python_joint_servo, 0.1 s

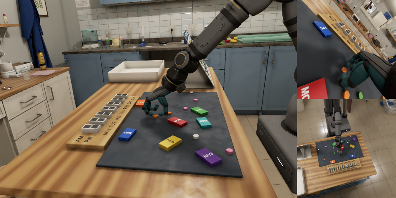R joints 2 20 -9 116 38 9 -40, 523 -60 13, 0 0 -100, 100 -9 0, 12, tips 14 22 90, 14 56 92, 6 37 62. Torso joints 503. Base. Camera 418 627 332, 17 -92 -34, -99 -16 -6
arm.servo_j([0.038, 0.348, -0.154, 2.021, 0.656, 0.165, -0.692])
arm.gripper.move(0.012)
arm.move_thumb(0.014, 0.022, 0.090)
arm.move_index(0.014, 0.056, 0.092)
arm.move_middle(0.006, 0.037, 0.062)
torso.move(0.503)
base.move(0.000, 0.000, 0.000)

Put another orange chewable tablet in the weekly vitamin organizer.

arm.servo_j([0.077, 0.365, -0.112, 2.022, 0.680, 0.143, -0.724])
arm.gripper.move(0.009)
arm.move_index(0.015, 0.051, 0.092)
